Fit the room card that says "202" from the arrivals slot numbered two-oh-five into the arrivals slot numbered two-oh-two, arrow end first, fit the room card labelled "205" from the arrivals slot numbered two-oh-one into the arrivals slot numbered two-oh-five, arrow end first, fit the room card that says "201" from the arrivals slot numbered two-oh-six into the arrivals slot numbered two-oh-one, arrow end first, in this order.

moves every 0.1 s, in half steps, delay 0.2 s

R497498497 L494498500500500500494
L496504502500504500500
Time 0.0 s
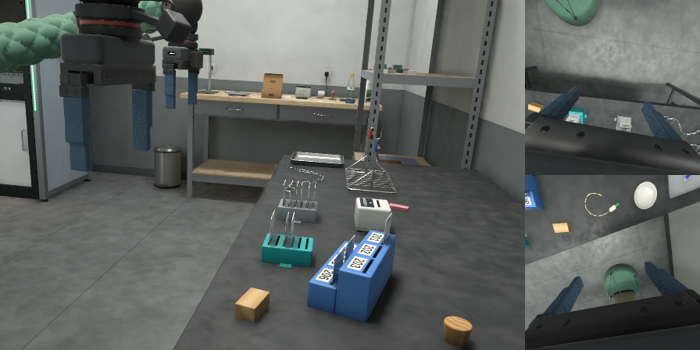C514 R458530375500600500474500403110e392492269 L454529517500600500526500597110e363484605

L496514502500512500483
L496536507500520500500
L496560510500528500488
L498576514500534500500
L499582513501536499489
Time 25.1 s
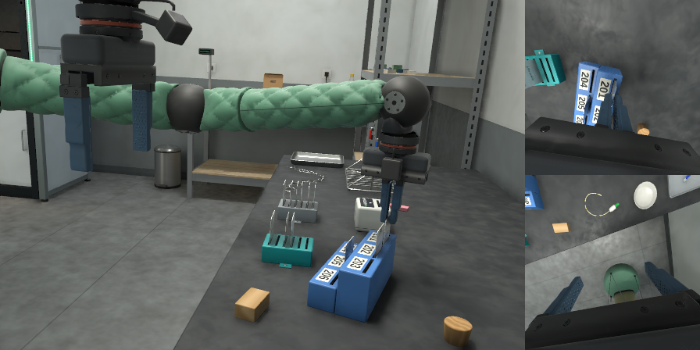C514 R458530375500600500474500403110e392491269 L561570447500600500589500455016e455528517

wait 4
L497494497
hold
hold
hold
L496486499
L496472499499500499540
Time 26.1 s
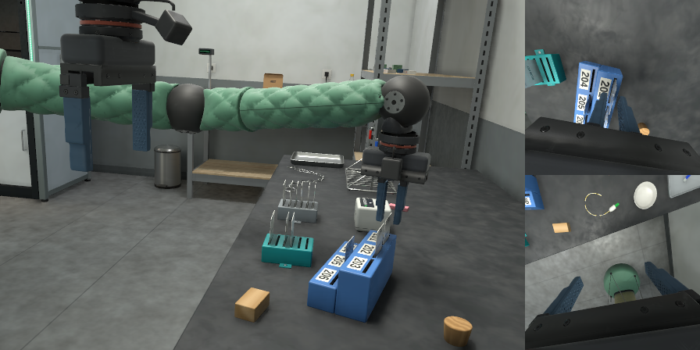C514 R458530375500600500474500403110e392491269 L560570446500600500589500455020e455528517

L497448500499500499540
L497428506500500500540
L495416520500500500540e508458488
L491416536500500500540e503462500
L491422551500500500535e497472509
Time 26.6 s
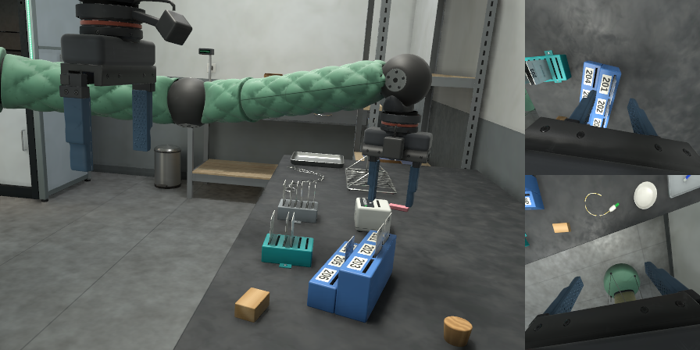C514 R458530375500600500474500403110e392491269 L560561447500600500589500455056e455525517

L489440550e499476507
L492456547e497486506
L493464537e500488500
L495474523e503494491
L496482516
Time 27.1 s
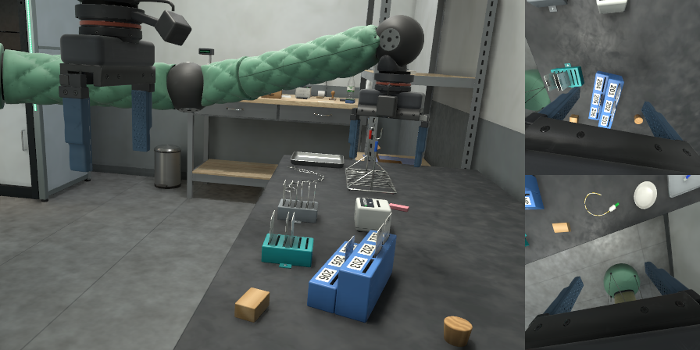C514 R458530375500600500474500403110e392492269 L559544459500600499589500455110e453517525

hold
L496494502
hold
hold
hold
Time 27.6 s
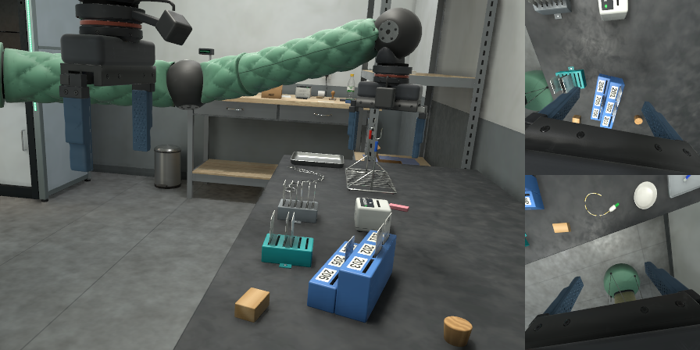C514 R458530375500600500474500403110e392491269 L559541463500600500589500455110e452515527

hold
hold
hold
hold
hold
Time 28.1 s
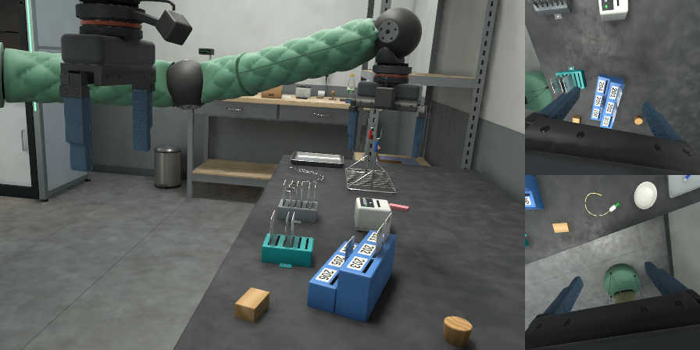C514 R458530375500600500474500403110e392491269 L559541463500600500589500455110e452515527

done
